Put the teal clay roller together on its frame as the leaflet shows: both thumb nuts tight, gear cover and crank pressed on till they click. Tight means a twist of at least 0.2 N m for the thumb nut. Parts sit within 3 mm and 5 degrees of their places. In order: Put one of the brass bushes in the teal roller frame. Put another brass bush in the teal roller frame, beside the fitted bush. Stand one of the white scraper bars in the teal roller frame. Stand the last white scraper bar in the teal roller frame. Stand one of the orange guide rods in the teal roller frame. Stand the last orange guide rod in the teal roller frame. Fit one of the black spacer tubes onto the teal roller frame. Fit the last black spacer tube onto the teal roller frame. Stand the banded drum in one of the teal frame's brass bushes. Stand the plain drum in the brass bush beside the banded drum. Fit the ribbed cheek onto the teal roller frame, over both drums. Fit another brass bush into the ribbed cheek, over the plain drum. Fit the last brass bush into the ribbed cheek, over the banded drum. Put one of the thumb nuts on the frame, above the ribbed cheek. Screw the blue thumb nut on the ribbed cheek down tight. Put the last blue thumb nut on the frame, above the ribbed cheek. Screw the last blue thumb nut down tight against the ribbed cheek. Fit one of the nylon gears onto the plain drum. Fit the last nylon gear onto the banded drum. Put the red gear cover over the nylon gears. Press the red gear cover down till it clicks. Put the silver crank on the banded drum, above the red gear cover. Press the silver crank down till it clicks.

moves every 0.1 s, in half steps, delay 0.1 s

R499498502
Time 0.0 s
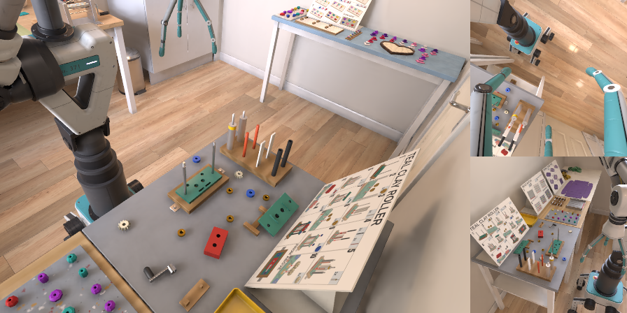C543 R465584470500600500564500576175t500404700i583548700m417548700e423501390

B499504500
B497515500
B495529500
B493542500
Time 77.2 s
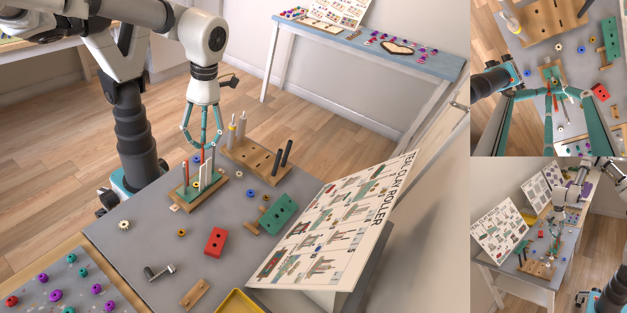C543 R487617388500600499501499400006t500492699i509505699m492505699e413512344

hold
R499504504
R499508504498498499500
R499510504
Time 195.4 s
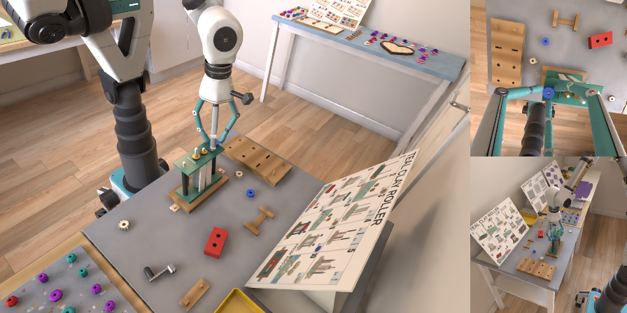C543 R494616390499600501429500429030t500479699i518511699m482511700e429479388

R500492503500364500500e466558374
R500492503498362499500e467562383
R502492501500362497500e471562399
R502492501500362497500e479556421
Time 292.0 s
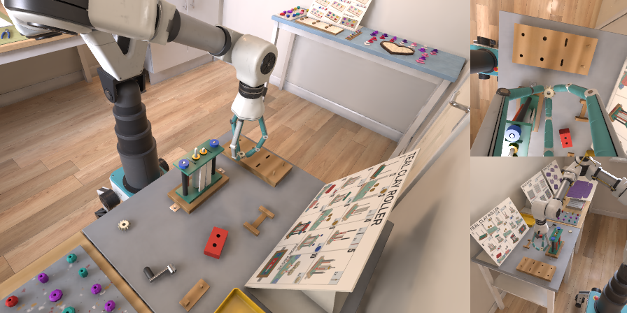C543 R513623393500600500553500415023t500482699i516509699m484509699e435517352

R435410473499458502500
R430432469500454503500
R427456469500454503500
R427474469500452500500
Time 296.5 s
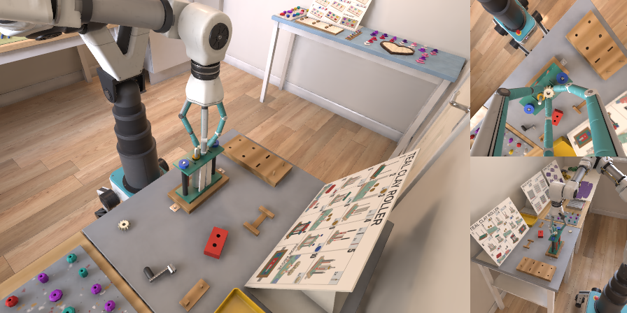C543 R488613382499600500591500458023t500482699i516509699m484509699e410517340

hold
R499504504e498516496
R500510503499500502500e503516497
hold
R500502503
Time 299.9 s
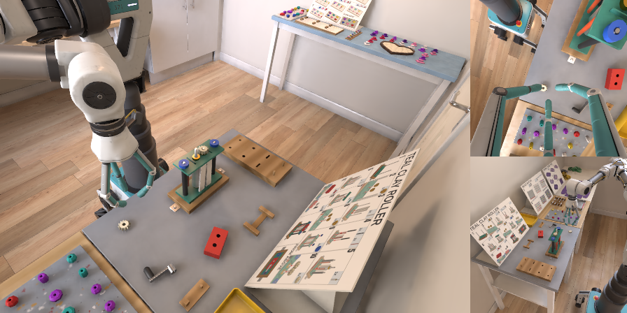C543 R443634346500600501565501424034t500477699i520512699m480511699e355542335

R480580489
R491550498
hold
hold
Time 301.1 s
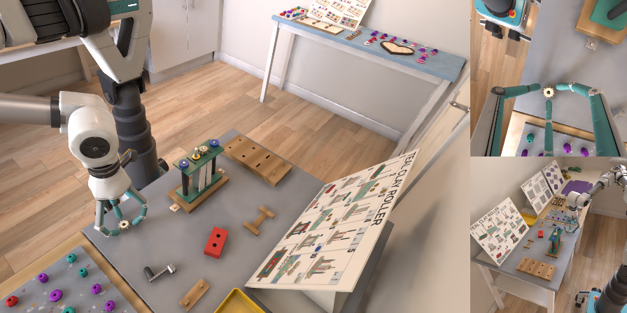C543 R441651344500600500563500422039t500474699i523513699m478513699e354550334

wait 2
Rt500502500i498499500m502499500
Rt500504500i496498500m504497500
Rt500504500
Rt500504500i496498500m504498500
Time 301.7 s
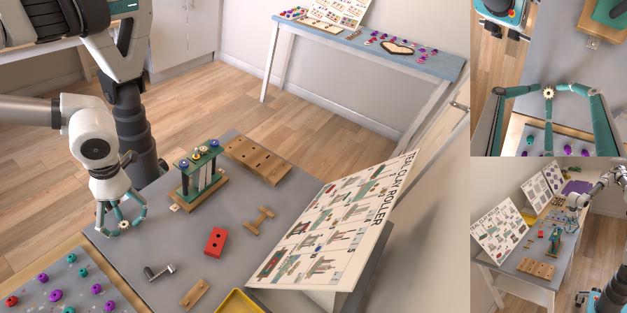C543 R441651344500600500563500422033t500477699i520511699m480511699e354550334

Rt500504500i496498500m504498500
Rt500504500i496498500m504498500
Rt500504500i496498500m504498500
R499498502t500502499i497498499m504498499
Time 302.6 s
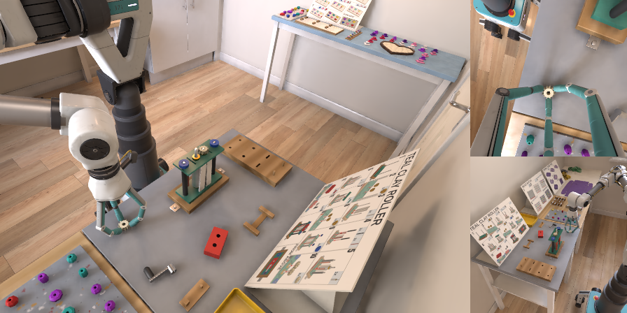C543 R441651344500600500563500422024t500482699i516509699m484509699e354550334

R512404510500502500500
R520384519500504500500
R537376530500508500500
R550378540500510500500
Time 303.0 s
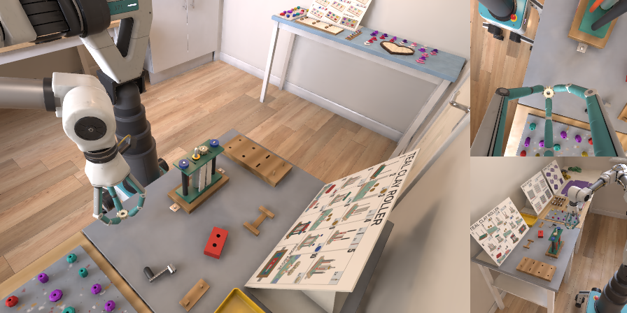C543 R444632347500600500561500421024t500482699i516509699m484509699e354545335

R565388550499514502500e564436490
R576398559500516503500e582428492
R587412568502518501500e598424497
R593424573502520501500
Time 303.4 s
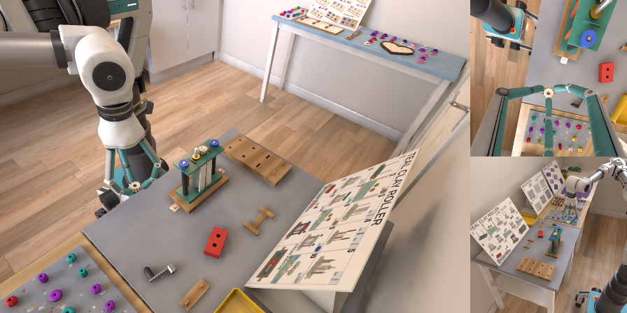C543 R456614356500600500554500416024t500482699i516509699m484509699e369532333

R597436577500522500500
R601446579500522500500
R601462582501522498500
R596474575501520498500e610464523
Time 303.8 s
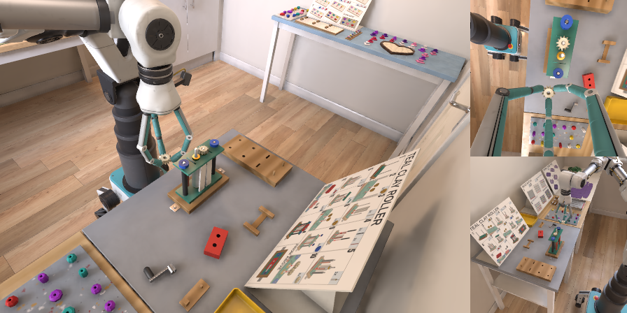C543 R473605369499600500542500409024t500482699i516509699m484509699e390522335

R571494558501516498500e579478517
R545508537
R519512518501506498500
hold
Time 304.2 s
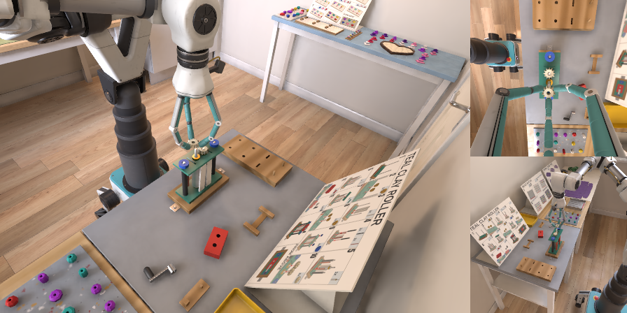C543 R483605376499600500536500407024t500482699i516509699m484509699e402519338

hold
hold
hold
R499502504498502499500
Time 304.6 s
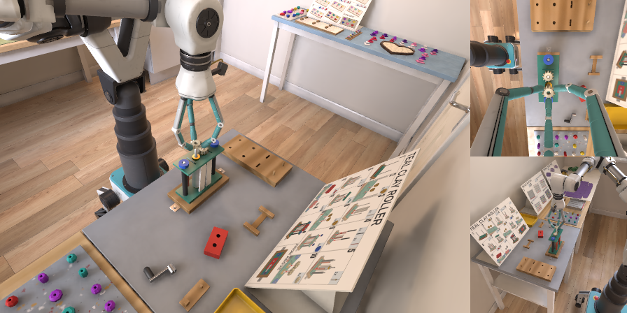C543 R484606376500600500535500406024t500482699i516509699m484509699e402519338

R499508504498504499500
R499510504
hold
R500504503
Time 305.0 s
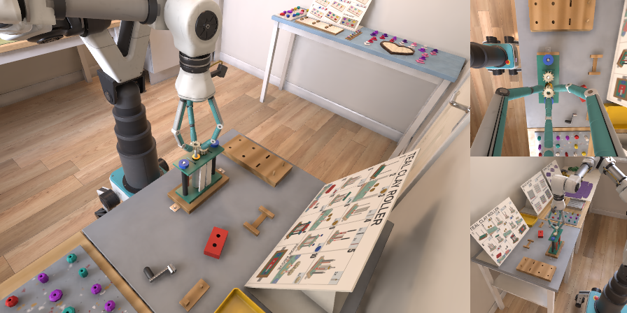C543 R483607376500600500533500406024t500482699i516509699m484509699e402520338

R500504503497500500500
R500506503
R499506504
R499504504500500500500
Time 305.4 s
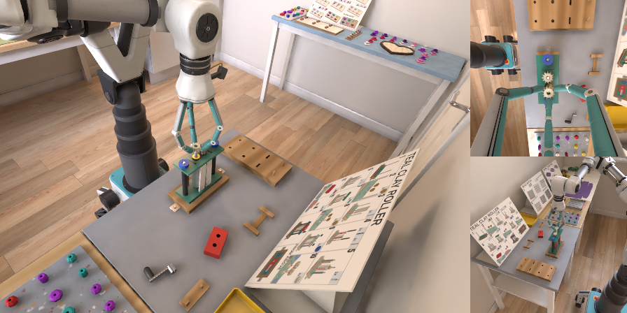C543 R484608376500600499533499406024t500482699i516509699m484509699e402520338

hold
hold
hold
R500510503
R500520503
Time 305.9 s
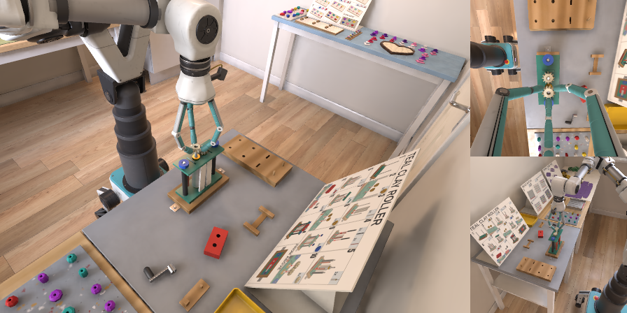C543 R483609376500600499533499406024t500482699i516509699m484509699e402520337

R500524503
R500518503
R499514504
R499514504
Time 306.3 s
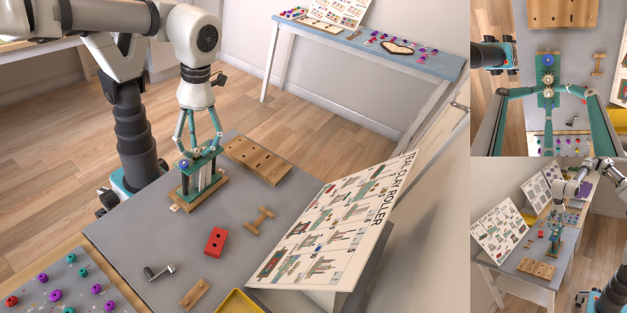C543 R483613376500600499533499406024t500482699i516509699m484509699e403522337

R500510503
hold
R500500503
hold
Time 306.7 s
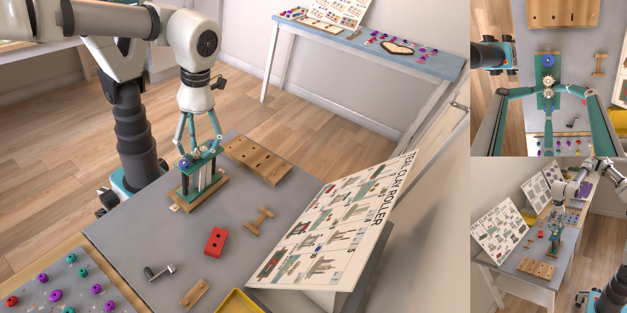C543 R484615376500600499533499406024t500482699i516509699m484509699e403523337

hold
Rt500502500i496498499m504498499
Rt500501500i500500501m500500501
Rt500499500i501501500m499500500
Rt500498500i501501500m499501500
Rt500498499i502501499m498501499
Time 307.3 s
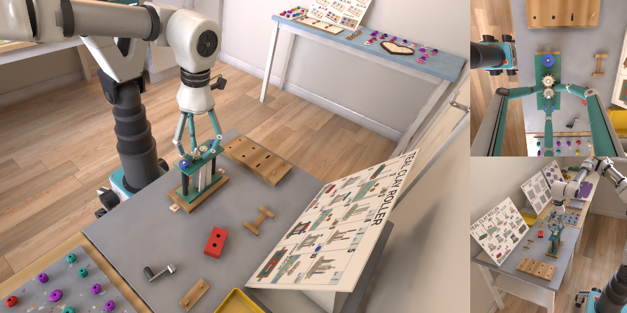C543 R484615376500600499533499406026t500480699i517510700m483510700e404523337

Rt500497500
Rt500498500i502501500m498501500
Ri502501500m498501500
R499482502
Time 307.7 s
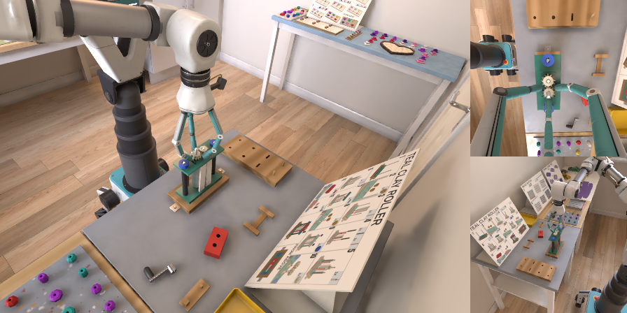C543 R484615376500600499533499406032t500477699i519511699m481511699e403523337

R499454502
R501430498500498500500e482468509
R505418494500494500500
R512434479500484500500t500499500
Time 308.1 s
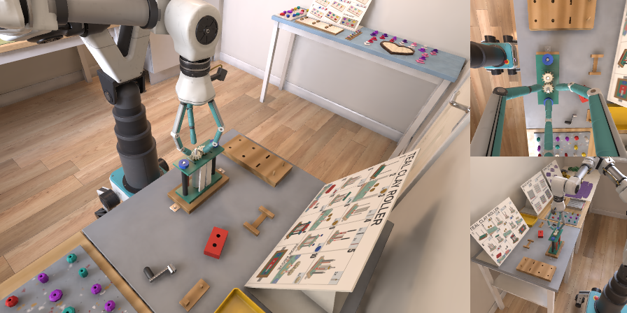C543 R484605376500600499535499406033t500477699i520512699m480512699e402519338

R520466460500472500500
R527506442499462502500
R533534431500456500500
R534554430500452500500
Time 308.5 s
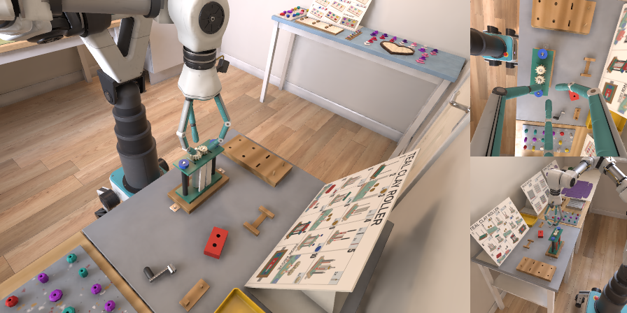C543 R488603367500600500552500415034t500476699i520512699m480512699e402521337

R532566428500452500500e516546487
R532574428500452500500
R534580427498452499500
R535584428498452499500
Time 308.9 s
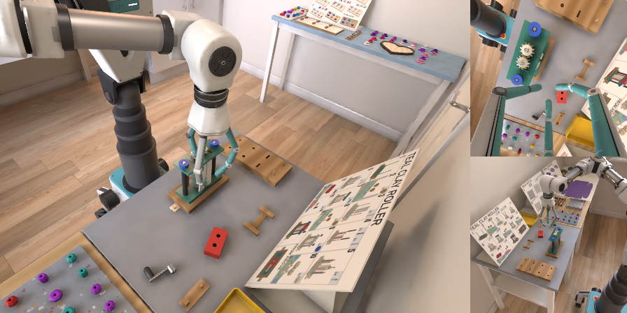C543 R495618352500600501577500436034t500476699i520512699m480512699e405529335

R534590427498452499500
R534594430498452499500
R534598430498452499500e532558498
R529590439498458499500
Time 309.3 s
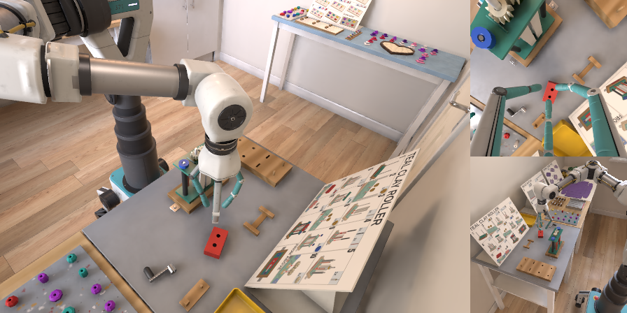C543 R501635339500600501592501460034t500476699i520512699m480512699e410540334

R519574454498470499500
R511552473498482499500
hold
hold
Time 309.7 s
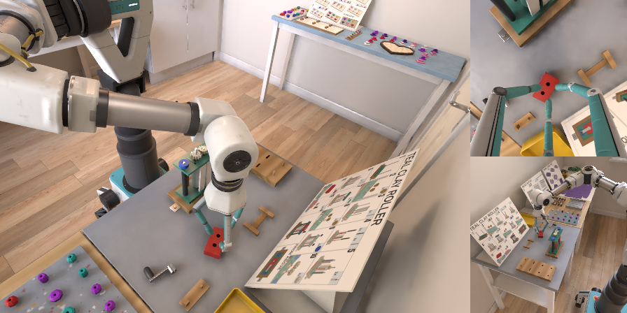C543 R503643334500600501596500471034t500476699i520512699m480512699e414546334

R500500503498498499500
hold
hold
Rt500497500i503502500m497502500
Rt500491500i508505500m492505500
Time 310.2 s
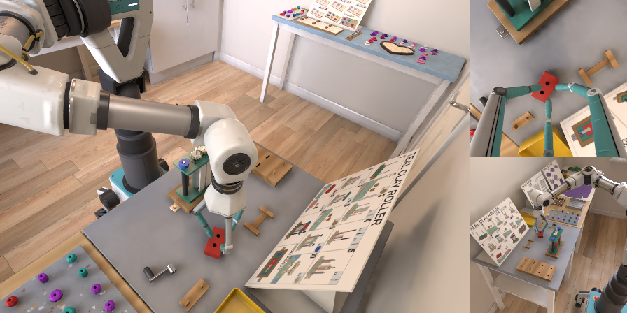C543 R503644334500600500596500471034t500476699i520512699m480512699e414546334

Rt500486500i512507500m488507500
Rt500488500i511506500m489506500
hold
hold
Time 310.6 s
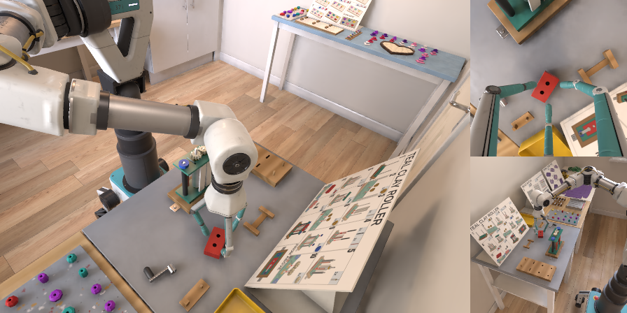C543 R503644334500600500596500471064t500461699i533519699m467519699e414546334

R500500503
R499514502
R497528503
R496534502
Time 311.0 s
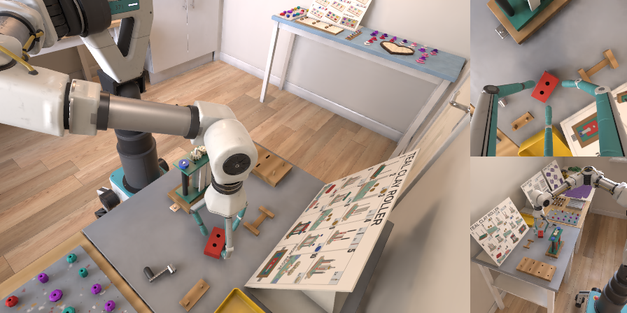C543 R503645334500600500596500471066t500460699i534520699m466520699e414547334

R499528502
R499516502
hold
hold
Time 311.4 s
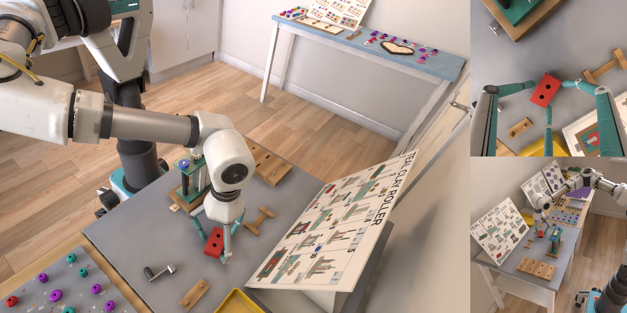C543 R502650334500600500596500471066t500460699i534520699m466520699e414549334

hold
Rt500502500i498499500m502499500
Rt500504500i496498500m504498500
Rt500504500m504498500
Rt500504500i496498500m504498500
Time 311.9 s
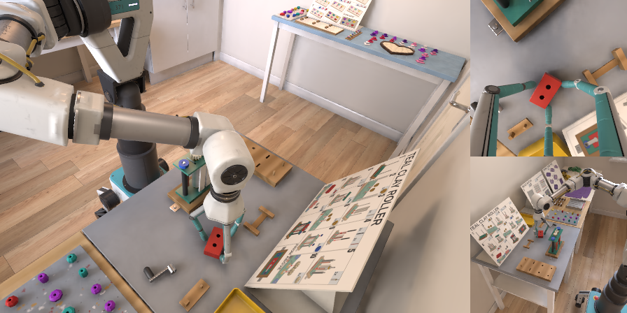C543 R502650334500600500596500471058t500464699i531518699m469518699e414549334

Rt500504500i496498500m504498500
Rt500504500i496497500m504498500
Ri497498499m504498499
Rt500506499i492495498m508495498
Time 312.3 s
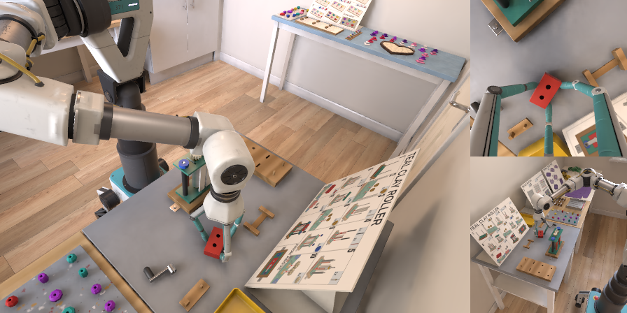C543 R502650334500600500596500471052t500466699i528517699m473517699e414549334

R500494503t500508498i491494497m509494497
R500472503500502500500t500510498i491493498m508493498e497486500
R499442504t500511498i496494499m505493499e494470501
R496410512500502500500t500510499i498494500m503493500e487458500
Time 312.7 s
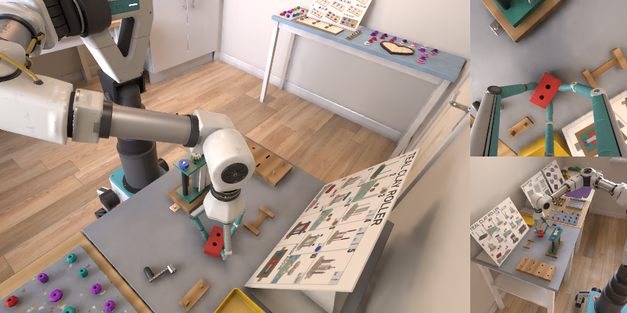C543 R502644334500600500596500470045t500467699i522515698m478515698e414547334

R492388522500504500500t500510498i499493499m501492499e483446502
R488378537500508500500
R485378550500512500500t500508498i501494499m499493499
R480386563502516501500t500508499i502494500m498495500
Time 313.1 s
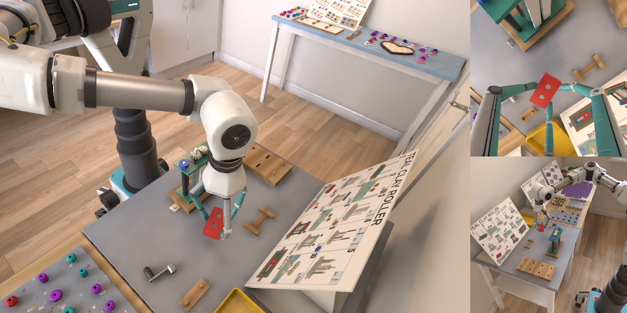C543 R500624340501600500594499466045t500466699i523515698m477514698e410537334

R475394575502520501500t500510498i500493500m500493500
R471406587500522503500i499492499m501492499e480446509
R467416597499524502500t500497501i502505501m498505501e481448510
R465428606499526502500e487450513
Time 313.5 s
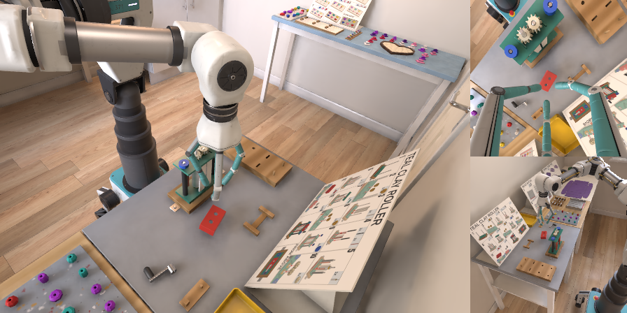C543 R496610353501600500589499455037t500475698i523510698m477509698e406528336

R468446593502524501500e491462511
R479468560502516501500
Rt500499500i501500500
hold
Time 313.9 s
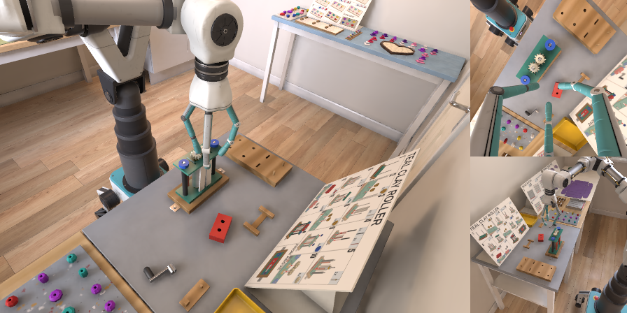C543 R492603364501600500584499445047t500470699i526515699m474515699e405522337

hold
R510518488500494500500t500499500i501501500m498501500
R522542469500486500500t500493500i506503500m494503500
R533570450500480500500t500491500i508505500m492505500
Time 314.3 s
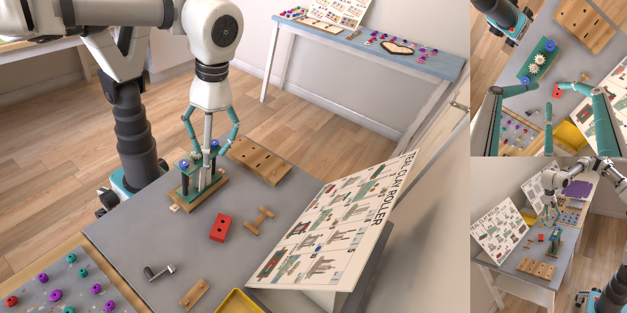C543 R494606362500600500585500448052t500467699i528516699m472516700e406524337

R539588439500476500500
R540598438500474500500i503502500e535560492
R541606440500474500500
R536612447498476499500m499500500
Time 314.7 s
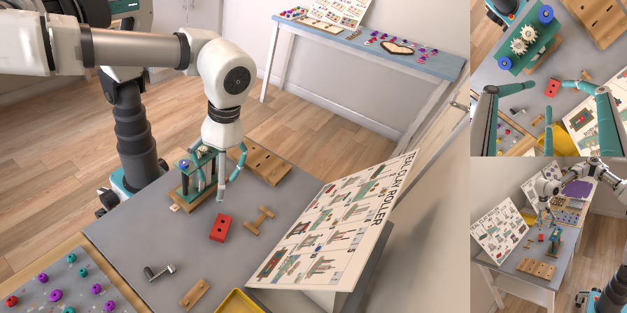C543 R501625350499600501593501463066t500460699i534520699m466520699e412534335

R531612456498480499500e534560499
R518600471
R511578486498492499500
R504548495
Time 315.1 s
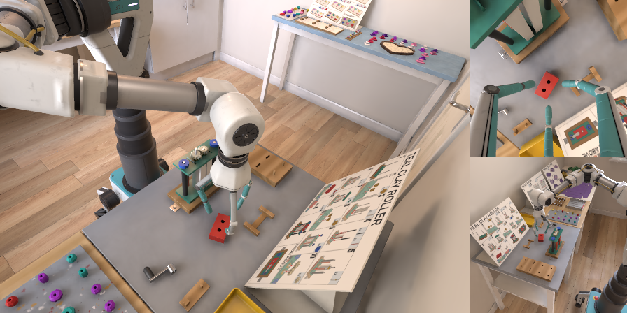C543 R505641345499600501595501470066t500460699i534520699m466520699e417543335

hold
hold
hold
hold
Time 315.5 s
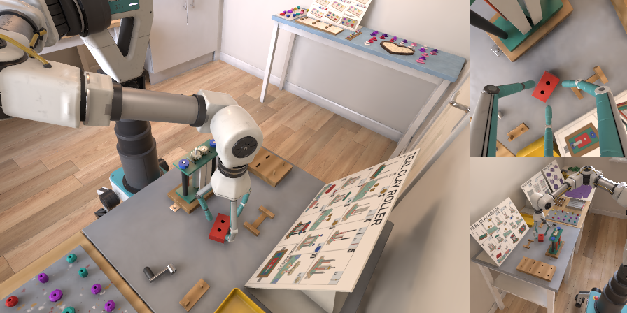C543 R505643344500600501596500471066t500460699i534520699m466520699e417545335

hold
hold
R499498502
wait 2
R497514503
R497528503
R497534503
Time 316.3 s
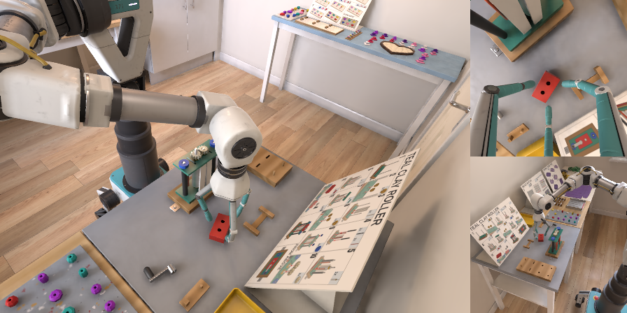C543 R505646344500600501596501471066t500460699i534520699m466520699e417546335

R499528502
R500516503
hold
hold
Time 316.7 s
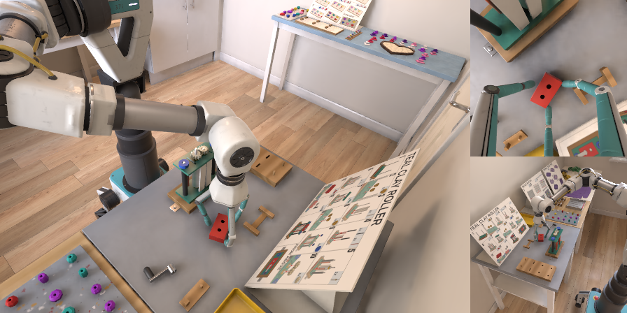C543 R505650344500600501596500471066t500460699i534520699m466520699e418548335

hold
R499498502
hold
Rt500505500i496498500m504497500
hold
Rt500505500i496497500m504498500
Rt500505500i496497500m504498500
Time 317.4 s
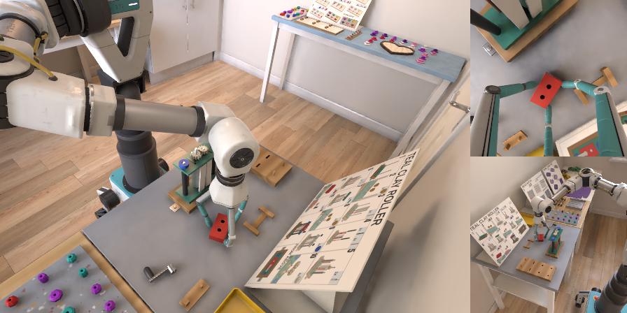C543 R505650344500600501596500471057t500466699i530518699m469518700e417548335

Ri496497500m504498500
Rt500502499m503498499
Rt500506498i492495498m508495498
Rt500508498i491494497m509494497
R500482503t500510498i491494497m508494498
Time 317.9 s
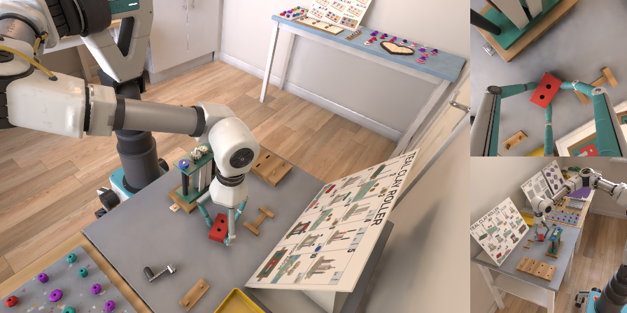C543 R505650344500600501596500471049t500467699i524516698m474517699e417548335

R499454504t500510498i496495499m506493498e493478499
R498420509498502499500i499495500m505492499e487458500
R493390515500504500500t500509499m504491499e482446500
R488374524500508500500e476440501
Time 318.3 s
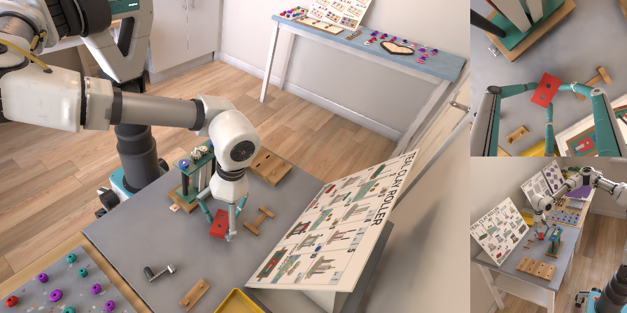C543 R504639345500600500595500470047t500467699i523515698m475517699e415542335

R481370539500512500500e473438504
R474374554499516502500i499494499m503491498e472436506
R467380566500522503500e475438508
R460392578500526503500i500495500m503491499e472442509
